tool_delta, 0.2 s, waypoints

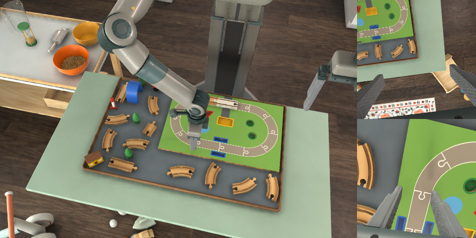R 57 1141 644, -1 100 0, 16 0 99, 56. L 380 653 454, 0 100 0, 98 0 -22, 128. Base. Camera 1203, 0 84 55, 100 1 0

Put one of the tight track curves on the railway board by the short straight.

R516424501501500497500 L500500500 B500500500
